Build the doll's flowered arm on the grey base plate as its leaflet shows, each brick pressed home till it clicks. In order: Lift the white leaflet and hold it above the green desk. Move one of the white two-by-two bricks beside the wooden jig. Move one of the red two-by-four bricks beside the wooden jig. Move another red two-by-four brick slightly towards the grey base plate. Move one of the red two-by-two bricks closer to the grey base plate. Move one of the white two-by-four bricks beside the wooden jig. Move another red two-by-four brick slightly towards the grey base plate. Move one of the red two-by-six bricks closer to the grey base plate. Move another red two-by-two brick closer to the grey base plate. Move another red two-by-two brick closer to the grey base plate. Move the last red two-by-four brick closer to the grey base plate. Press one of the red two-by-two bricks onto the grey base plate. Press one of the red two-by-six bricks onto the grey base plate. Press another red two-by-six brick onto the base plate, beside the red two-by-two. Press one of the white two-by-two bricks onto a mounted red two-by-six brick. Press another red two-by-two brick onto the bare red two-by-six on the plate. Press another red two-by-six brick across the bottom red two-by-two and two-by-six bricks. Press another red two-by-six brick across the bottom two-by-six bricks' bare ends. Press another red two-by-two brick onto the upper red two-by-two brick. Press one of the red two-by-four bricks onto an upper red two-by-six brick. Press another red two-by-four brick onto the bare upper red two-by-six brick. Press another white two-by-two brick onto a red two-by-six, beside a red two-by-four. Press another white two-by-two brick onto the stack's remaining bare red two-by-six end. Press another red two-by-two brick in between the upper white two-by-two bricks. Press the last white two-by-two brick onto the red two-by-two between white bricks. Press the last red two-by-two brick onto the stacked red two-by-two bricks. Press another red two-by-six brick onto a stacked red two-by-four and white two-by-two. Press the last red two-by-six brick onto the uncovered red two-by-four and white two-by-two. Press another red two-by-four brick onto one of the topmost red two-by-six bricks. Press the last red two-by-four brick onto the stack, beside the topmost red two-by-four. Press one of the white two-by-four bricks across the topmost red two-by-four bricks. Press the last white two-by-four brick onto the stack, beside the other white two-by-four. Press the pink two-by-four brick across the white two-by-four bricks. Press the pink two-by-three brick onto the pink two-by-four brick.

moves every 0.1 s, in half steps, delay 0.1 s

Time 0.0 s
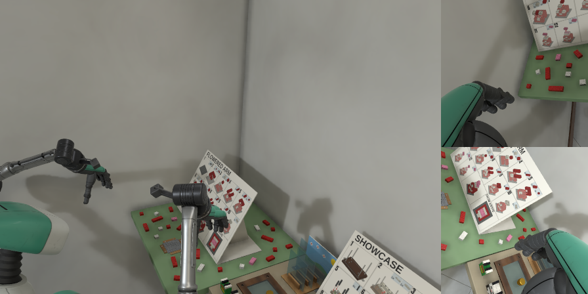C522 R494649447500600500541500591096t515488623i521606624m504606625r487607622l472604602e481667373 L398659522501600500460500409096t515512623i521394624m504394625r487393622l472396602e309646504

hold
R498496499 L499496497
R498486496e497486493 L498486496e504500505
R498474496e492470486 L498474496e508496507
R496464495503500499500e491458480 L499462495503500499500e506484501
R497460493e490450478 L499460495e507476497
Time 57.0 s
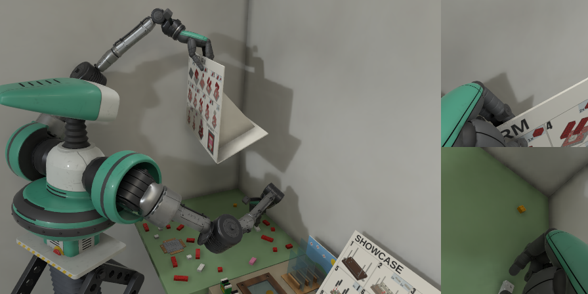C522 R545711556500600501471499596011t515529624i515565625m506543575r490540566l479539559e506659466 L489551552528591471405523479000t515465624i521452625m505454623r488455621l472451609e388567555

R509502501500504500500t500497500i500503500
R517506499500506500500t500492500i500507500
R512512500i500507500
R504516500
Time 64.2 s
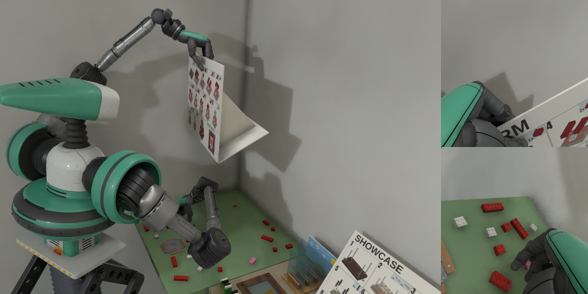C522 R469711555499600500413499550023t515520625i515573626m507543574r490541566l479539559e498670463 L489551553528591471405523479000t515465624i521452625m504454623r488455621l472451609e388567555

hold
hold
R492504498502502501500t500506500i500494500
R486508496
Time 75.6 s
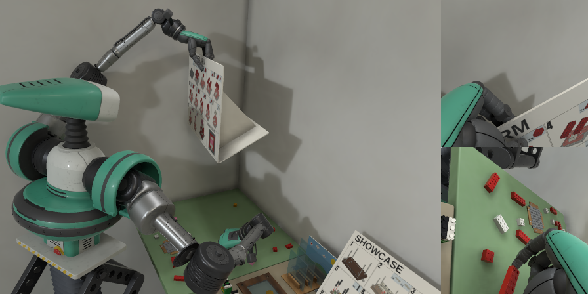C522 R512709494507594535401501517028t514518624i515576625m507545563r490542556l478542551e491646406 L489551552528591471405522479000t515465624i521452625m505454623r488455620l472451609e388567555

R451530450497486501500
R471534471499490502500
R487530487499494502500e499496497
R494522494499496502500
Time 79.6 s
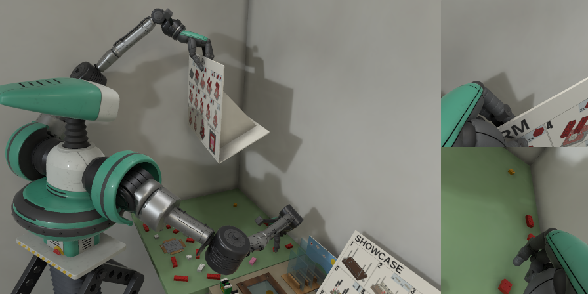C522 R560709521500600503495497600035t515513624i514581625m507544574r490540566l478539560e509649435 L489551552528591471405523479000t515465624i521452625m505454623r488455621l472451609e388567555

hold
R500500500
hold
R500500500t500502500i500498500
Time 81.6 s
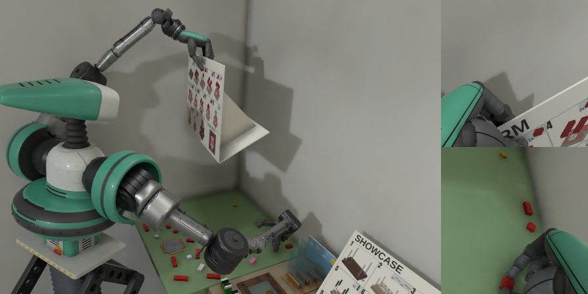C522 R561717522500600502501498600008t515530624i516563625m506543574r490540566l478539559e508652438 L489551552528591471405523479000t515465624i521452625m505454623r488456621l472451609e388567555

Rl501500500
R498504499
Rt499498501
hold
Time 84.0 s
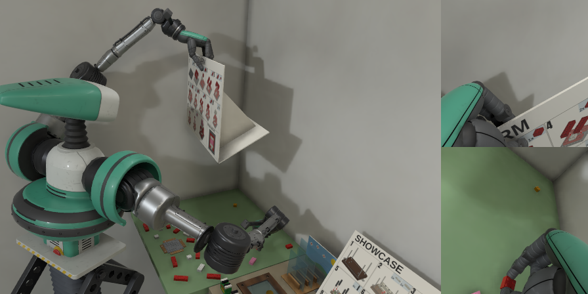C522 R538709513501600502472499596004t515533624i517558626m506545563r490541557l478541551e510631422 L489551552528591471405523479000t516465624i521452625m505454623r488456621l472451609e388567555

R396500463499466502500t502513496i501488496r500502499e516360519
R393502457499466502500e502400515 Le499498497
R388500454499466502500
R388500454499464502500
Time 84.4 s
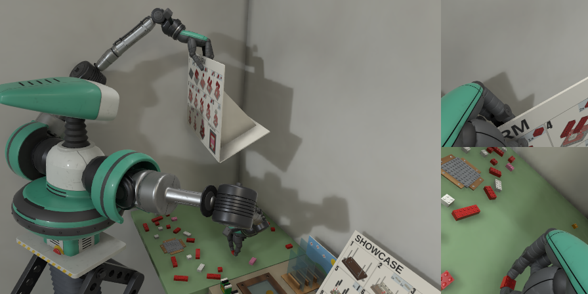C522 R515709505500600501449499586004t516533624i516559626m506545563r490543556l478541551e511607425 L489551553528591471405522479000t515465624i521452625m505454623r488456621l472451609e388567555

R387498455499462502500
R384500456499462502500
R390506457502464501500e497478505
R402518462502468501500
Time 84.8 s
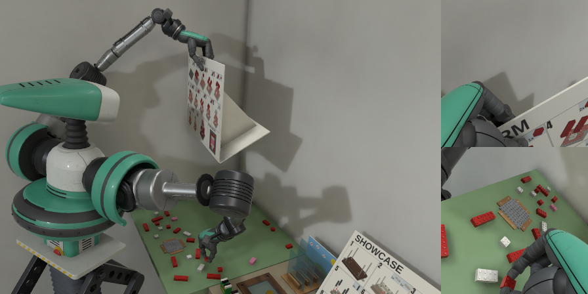C522 R492709496500600501428499569004t516533624i516559626m506545563r490543556l478541551e510600425 L489551552528591471405523479000t516465624i521452625m505454623r488456621l472451609e388567554

R423528470499474502500
R452532483499480502500
R477528491500486500500
R493522496500492500500
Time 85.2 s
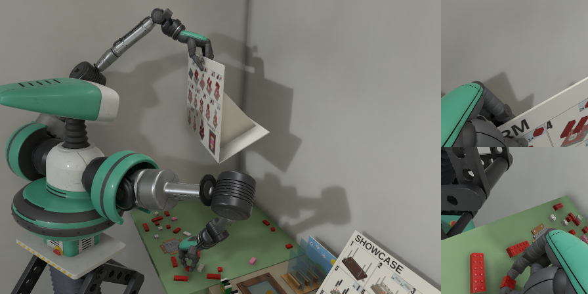C522 R480716492499600501418499557004t516533624i516559626m506545563r490543556l478541551e511605426 L489551552528591471405523479000t516465624i521452625m505454623r488456621l472451609e388567554

R498514499
Rt500512497
hold
hold
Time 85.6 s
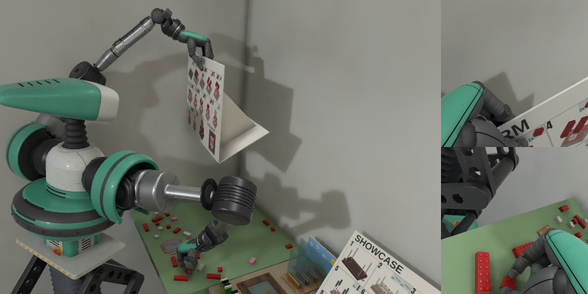C522 R480717491500600501417499556004t516533624i516558626m506545563r490543556l478541551e512607426 L489551552528591471405523479000t516465624i521452625m505454623r488456621l472451609e388566554

hold
hold
Re497516486
Re492526474
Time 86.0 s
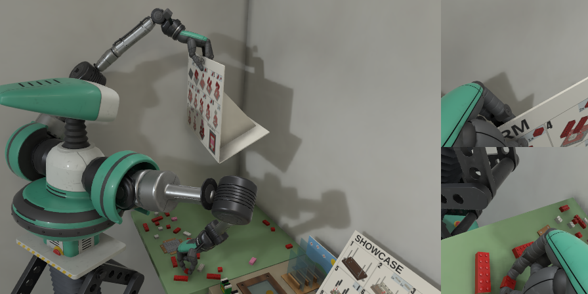C522 R480717491500600500417499556004t516533624i516558626m506545563r490543556l478541551e511607425 L489551552528591471405523479000t516465624i521452625m505454623r488456621l472451609e388567554

R499506502502498501500
Re494524482
Re492526481
Lt502472487m501511492r500501499
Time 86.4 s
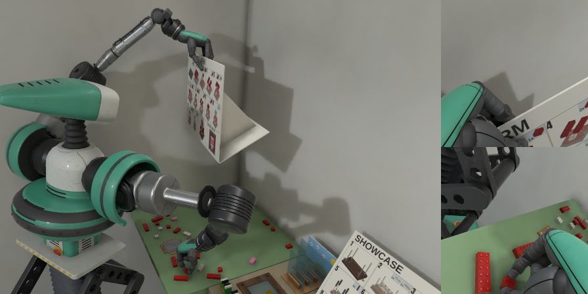C522 R480717491500600501417499555004t516533625i516558626m506545563r490543556l478541551e510611421 L489551552528591471405523479000t516465624i521452625m505454623r488456621l472451609e388567554

Re495522490
hold
Re495520490 Lt502472488m501510493
hold
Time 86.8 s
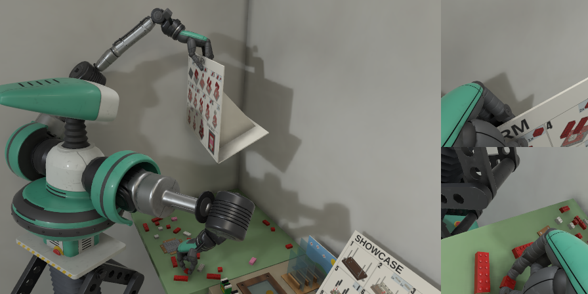C522 R480717491500600501417499556004t516533625i516558626m506545563r490543556l478541551e509614419 L489551552528591471405523479000t515465624i521452625m504454623r488456620l472451609e388567554

Re495520492
Lm501511492
Re497518493
R500506500500500500500
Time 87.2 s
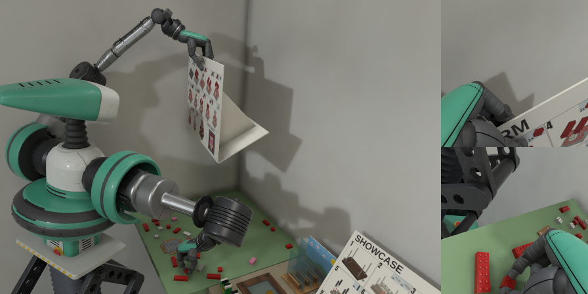C522 R480717491499600501417499556004t516533625i516558626m506545563r490543556l478541551e508616417 L489551552528591471405523479000t515465624i521452625m504454623r488455620l472451609e388567554

R499506502
Lm502510493
hold
hold
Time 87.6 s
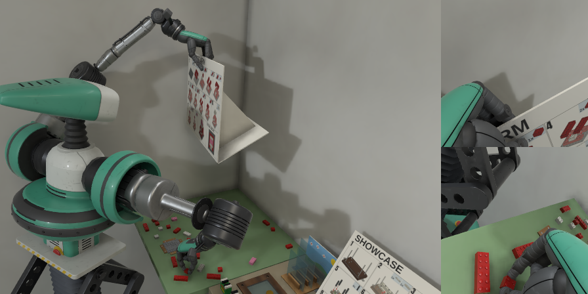C522 R480717491500600500417500556004t516533625i516558626m506545563r490543556l478541551e507616417 L489551552528591471405523479000t515465624i521452625m504454623r488455620l472451609e388567554

Rt500509497i502491497
Rt500503499i501497499
Rt500499500i500501500
Rt500499500i499502500
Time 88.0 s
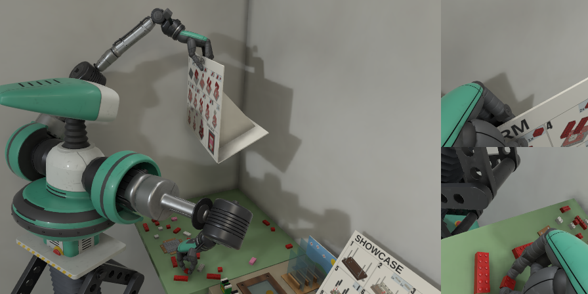C522 R480717492500600501417500556005t516532624i516559626m506545563r490543556l478541551e507617417 L489551552528591471405523479000t515465624i521452625m503454623r488455620l472451609e388567554

Rt500498500i499502500
Rt500497500i499503500
Rt499495500i499506500m500500502r500499502l500499501
Rt499494501i499506500m500499505r500497503l500499503
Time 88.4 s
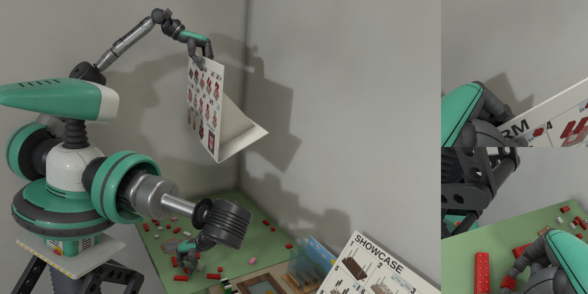C522 R480717492500600501417499556007t516531624i515561625m507545563r490543556l478541551e508617417 L489551552528591471405523479000t515465624i521452625m503454623r488455620l472451609e388567554

Ri499506500m500497506r500498506l500499503
R501504498t498494501i499505500m500499506r500499504l501499506
Rt498493501i500503500m500501504r500500503l501499504
Ri500499500m500501504r500500502l500500503
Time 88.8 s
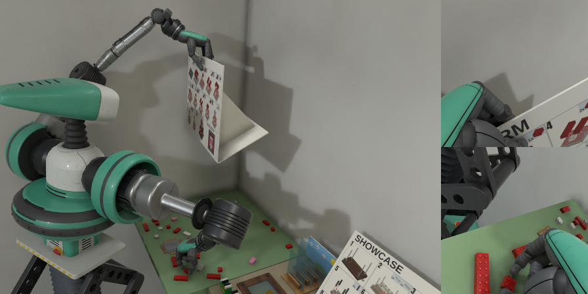C522 R479717492500600501417499556010t516530624i515568625m507543570r490540562l479539557e507617417 L489551552528591471405523479000t515465624i521452625m503454623r488455620l472451609e388567554

R503500499t499499501m500500504r500500504l500500503
R507484504t500504500i501493499m500500501r500500502l500500501
R514470515500498500500t501510498i502490498m500500497r500501498l501500498
R534466541503496499500t500499500i500499500m499500501r500500501l500500501
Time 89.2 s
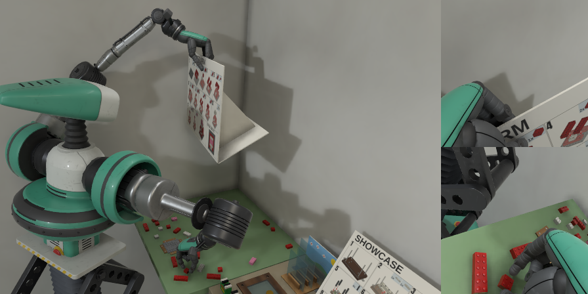C522 R481714493500600501417499555004t516533624i516561624m507544572r490541564l479539558e507616416 L489551552528591471405523479000t515465624i521452625m503454623r488455620l472451609e388567554

R556474566i499503501
R573488581505504496500i499505501m500500502r500500502l500500502
R585500584509512493500m500500501r500500501
R594504577512524491500
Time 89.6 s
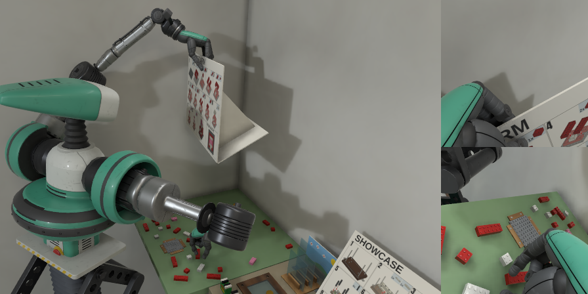C522 R496711509502600504418499557010t515529624i515564625m506543574r490541566l478539560e511623423 L489551552528591471405523479000t515465624i521452625m503454623r488455620l472451609e388567554

R598500570514534488500
R601494561518542483500
R603490557520548479500 Lt501472488m502510493r500501500
R605492558519546476500
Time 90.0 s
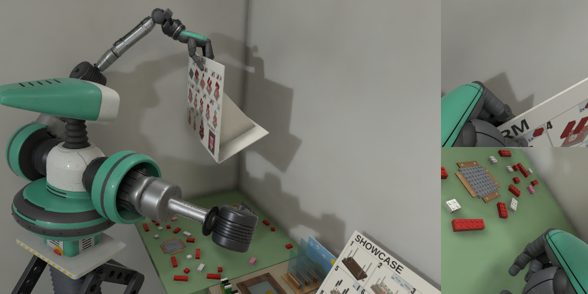C522 R518710523515598513438499578010t515529624i515565625m506543574r490540566l479539560e512626427 L489551552528591471405523479000t515465624i521452625m504454623r488455621l472451609e388566554

R604494560517540475500
R601494565514532476500
R599496571511530478500
R596496577507532481500
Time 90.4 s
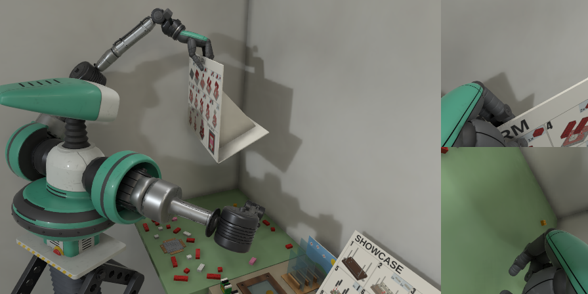C522 R540709537534593516459499591010t515529624i515565625m506543574r490540566l479539560e515632434 L489551552528591471405523479000t515465624i521452625m504454623r488455621l472451609e388567554

R593496579506538483500e512532570
R584498574505540484500
R572504562503538488500
R548514541501528491500
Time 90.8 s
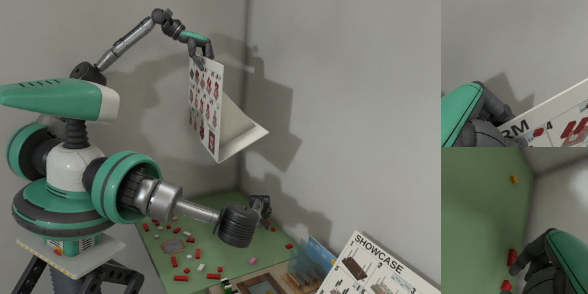C522 R559710551546588507485500599010t515529624i515565625m506543574r490540566l479539560e516639450 L489551552528591471405523479000t515465624i521452625m504454623r488455621l472451609e388567554

R526520523501516494500
R509514508
R502504501
hold
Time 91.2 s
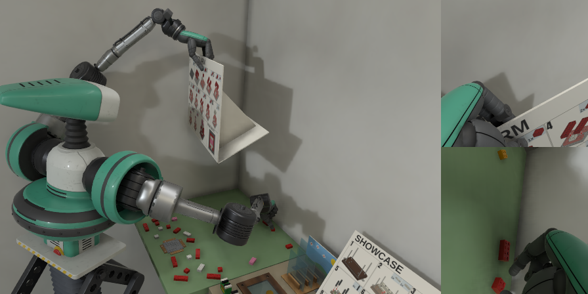C522 R562712554549587504492500600010t515529624i515565625m506543574r490540566l479539560e516642454 L489551552528591471405523479000t515465624i521452625m504454623r488455621l472451609e388567554

hold
R504498500499502497500
R509498501498504496500
R507506500
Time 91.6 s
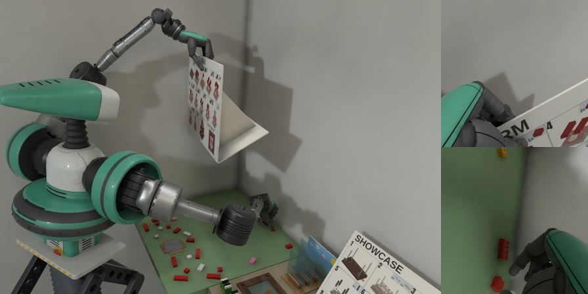C522 R563712554550587503494501600010t515529624i515565625m506543574r490540566l479539560e515642455 L489551552528591471405523479000t515465624i521452625m504454623r488455621l472451609e388567554

R503514499
R498522499
R497522501
R498518499
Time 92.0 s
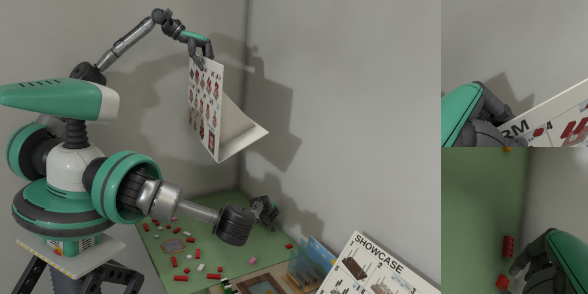C522 R563716554550586502494501600010t515529624i515565625m506543574r490540566l479539560e515644456 L489551552528591471405523479000t515465624i521452625m504454623r488455621l472451609e388567554

R501510498
Lm501511492r501502499
hold
hold
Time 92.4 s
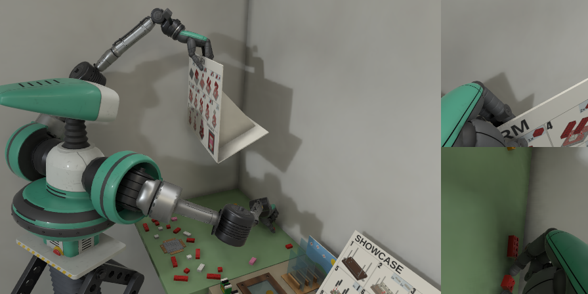C522 R564717554550586502494501600010t515529624i515565625m506543574r490540566l479539560e515645456 L489551552528591471405523479000t515465624i521452625m505454623r488455621l472451609e388567554

R497502498t501503500i500498500
R495502497t500505500i500496500
hold
Rt501504500i501495500
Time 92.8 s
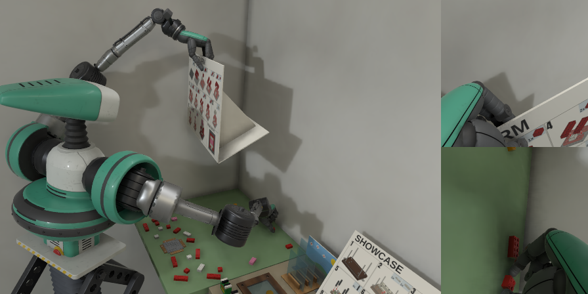C522 R563717554550586502494501600006t514533624i515563626m506543574r490540566l479539560e515645456 L489551552528591471405523479000t515465624i521452625m505454623r488455621l472451609e388567554

Rt501504500i501495500
Rt500501500i500498500
R499502497t501505499i501494498m500500499r500500499l500500499
Rt501509497i502490496m500500497r500500497l500500497
Rt501511496i502488496l501500497
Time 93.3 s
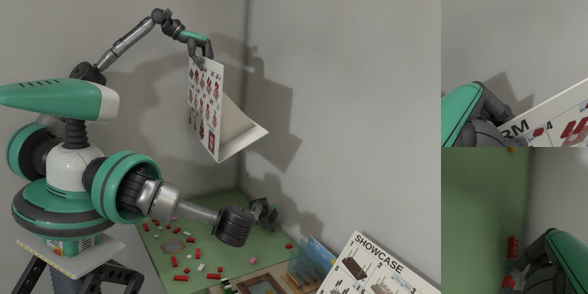C522 R563717554550586503494500600004t515534625i515561626m506543574r490540565l478539559e515644456 L489551552528591471405523479000t515465624i521452625m505454623r488455621l472451609e388567554

Rm500500497r500500497
R499498497t502512497m500500497r500500497l501501498
R497482498500502500500m500500497l500500498
R489464496500504500500t501510497i501491497m500500497r500500497l500500498
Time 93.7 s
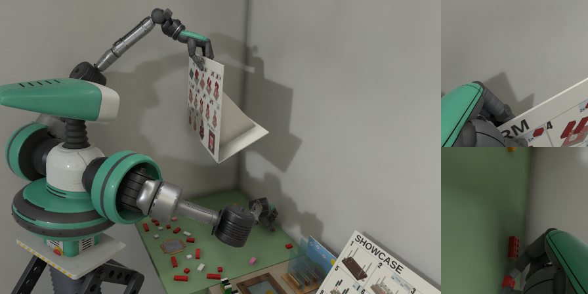C522 R563717554550586502494501600003t515534624i516560625m506544570r490540561l479540556e515644455 L489551552528591471405523479000t515465624i521452625m505454623r488455621l472451609e388567554

R453458486500512500500t501506498i501494498m500500497r500500497l500500498
R413464471500520500500t501505499i501495499m500500497r500501498l500501498
R389478463500526500500i501494499m500501498
R379490460500528500500t501507498i501493498r499502499
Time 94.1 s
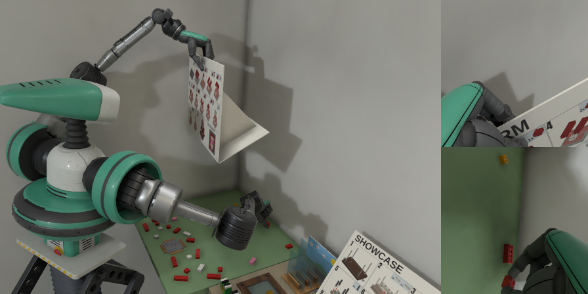C522 R550709550551586497505500600004t515534624i516561626m506544566r490541559l479540553e515642446 L489551552528591471405523479000t515465624i521452625m505454623r488455621l472451609e388567554

R376498458499528502500t501509497i501492497m500500499
R376500458499528502500t501510497i501491497m500500498r499501499l500501499e494512494
R375502460497528501500t501511497i501490497r500501498e493520508
R375500460497528501500t501512496i502489496m500501498l500501498
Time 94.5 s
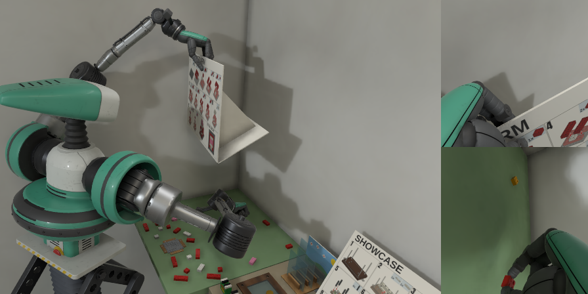C522 R524709541549586488525499597003t515534624i516560625m506544565r490542558l478541552e513645444 L489551552528591471405523479000t515465624i521452625m505454623r488455621l472451609e388567554

R373502459497528501500
R376504458497528501500
R383512462497526501500
R395522465497524501500
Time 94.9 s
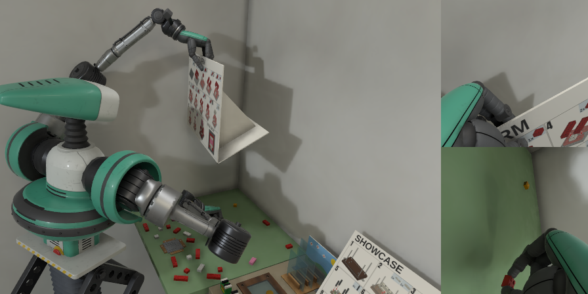C522 R498709532545587479543500590003t515535624i516560625m506545563r490543556l478542551e509656449 L489551552528591471405523479000t515465624i521452625m505454623r488455621l472451609e388566555

R424532475497520501500
R454536487498514499500
R480532495498508499500e486520515
R492522498500506500500t501508498i501492498e495508509
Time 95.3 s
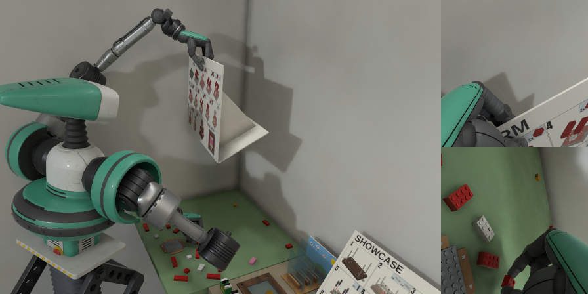C522 R484716528543586473554500584003t515535624i516560625m506545563r490543556l478542551e503665454 L489551552528591471405523479000t515465624i521452625m505454623r488455621l472451609e388566554

R498510499t500505499i500495499m500499501r500500501l501499501
Rt501505499m500499502l501499502
Rt502507498i501493499r500499502
Rt502509497i501492498
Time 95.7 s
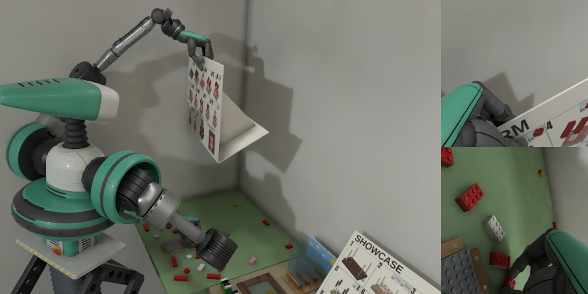C522 R484717528542586472556499583004t514534624i515561625m506544564r490543557l479541552e503665455 L489551552528591471405523479000t515465624i521452625m505454623r488455621l472451609e388566554

Rt502507498i501494498m500500499r500500499l500500499
Rt500502499i500498499r500501499l500500499
Rt500499500i500501500m500500499
Rt500498500i500502500m500500501
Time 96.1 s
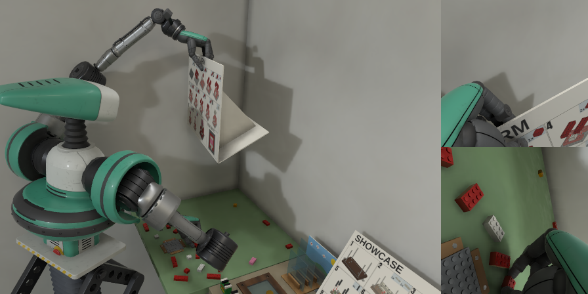C522 R484717528542586472556499583004t514533624i516560625m506544564r490543557l478541552e503665455 L489551552528591471405523479000t515465624i521452625m505454623r488455621l472451609e388566554

Rt500498500i500503500m500500501
Rt500498500i500504500
Rt500497500i499505500
Ri499505501
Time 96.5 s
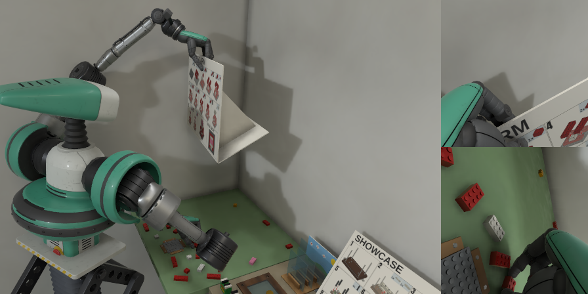C522 R484717528542586472556499583007t514531624i516562625m507544565r490543557l478541552e503665455 L489551552528591471405523479000t515465624i521452625m505454623r488455621l472451609e388566554

Rt500497500i499505501
Rt501497501
R501500498i500505501
R501486498499496502500t501499500
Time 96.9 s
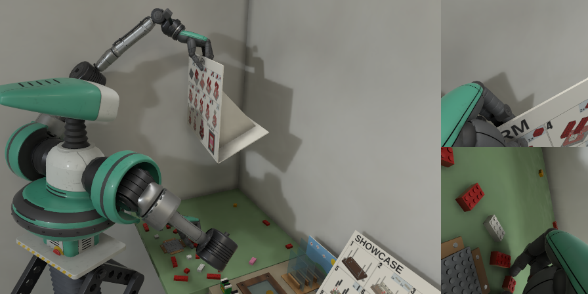C522 R484717528542586472556499583012t514529624i515566625m507544565r490543557l478541552e503665455 L489551552528591471405523479000t515465624i521452625m505454623r488455621l472451609e388566554

R506470501499492502500t501500500i500503501
R530458516499482502500i500498500m500499503r500498502l501499502
R558458528500468504500i500497500m500499506r500498504l501497503
R583470541500460507500m500500503r500499503l500499505 Lt502472488
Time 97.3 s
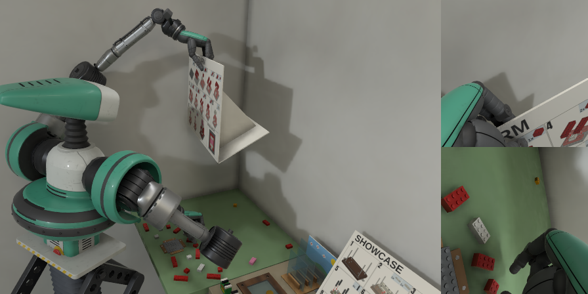C522 R490710531544587477544501590012t514528624i515567626m507543568r490541559l479540554e508658451 L489551552528591471405523479000t515465624i521452625m505454623r488455621l472451609e388566554

R595486548500456507500m500500502r500498503l500500504
R603494550500454507500m500500502r500498503l500500502
R605496551502454508500r500499503l500500502
R605496551502454508500m500500502r500500502
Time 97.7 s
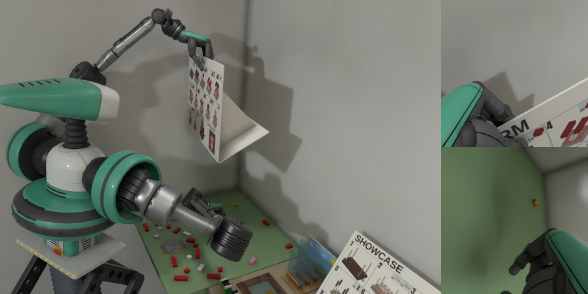C522 R511708542544589490514505599011t514528624i515566626m507543571r490539563l478539557e513645444 L489551552528591471405523479000t515465624i521452625m505454623r488456621l472451609e388566554

R605496551502454508500m500500502r500500502l500500502
R605498551503454507500m500500502r500500502
R603498550505454508500m500500502r500501501
R601498549503458507500m499501502r500501501
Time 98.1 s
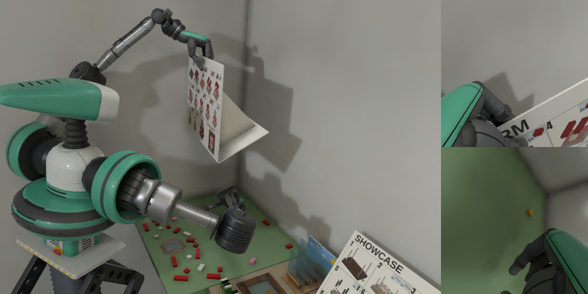C522 R533709552539592504480505598011t514528624i515566626m507543573r490539565l478539559e515641447 L489551552528591471405523479000t515465624i521452625m505454623r488456621l472451609e388566554

R599496548503460507500
R592498546502462504500
R583502541502464504500
R563508531502470504500
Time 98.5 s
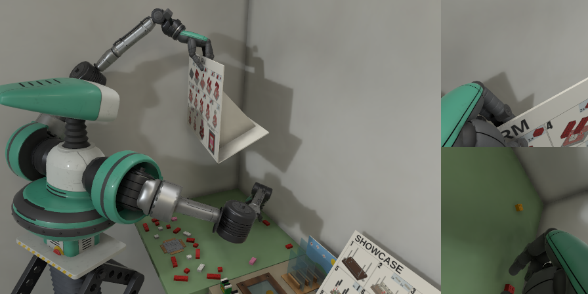C522 R552709562532594514454502589011t514528624i515566626m506544574r490540566l478539559e515644463 L489551552528591471405523479000t515465624i521452625m505454623r488456621l472451609e388566554

R540512522503480502500
R520512510500490500500
R508506502500496500500
hold
